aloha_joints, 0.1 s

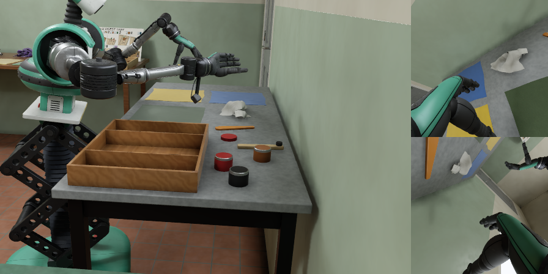R joints 85 71 -80 114 0 -8 -9, 633 -188 1098, 100 -3 4, 3 100 -8, 96, tips 15 -12 123, 21 106 124, 4 106 125, -13 107 122, -28 104 102. L joints 47 57 -12 117 56 -97 29, 508 312 1035, 0 0 -100, -100 0 0, 96, tips 15 12 123, 21 -106 124, 4 -106 125, -12 -107 122, -28 -104 102. Torso joints 226. Base. Camera 266 -1597 1325, 17 93 -32, 99 -17 3
[0.821, 0.989, -0.205, 2.035, 0.978, -1.690, 0.498, 1.00, 0.015, 0.012, 0.123, 0.021, -0.106, 0.124, 0.004, -0.106, 0.125, -0.012, -0.107, 0.122, -0.028, -0.104, 0.102, 1.482, 1.232, -1.389, 1.985, -0.006, -0.131, -0.166, 1.00, 0.015, -0.012, 0.123, 0.021, 0.106, 0.124, 0.004, 0.106, 0.125, -0.013, 0.107, 0.122, -0.028, 0.104, 0.102, 0.226, 0.000, 0.000, 0.000]

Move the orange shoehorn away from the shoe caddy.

[0.821, 0.989, -0.204, 2.035, 0.978, -1.690, 0.498, 1.00, 0.015, 0.012, 0.123, 0.021, -0.106, 0.124, 0.004, -0.106, 0.125, -0.012, -0.107, 0.122, -0.028, -0.104, 0.102, 1.467, 1.280, -1.394, 2.012, 0.231, -0.293, 0.010, 1.00, 0.015, -0.012, 0.123, 0.021, 0.106, 0.124, 0.004, 0.106, 0.125, -0.013, 0.107, 0.122, -0.028, 0.104, 0.102, 0.226, 0.000, 0.000, 0.000]
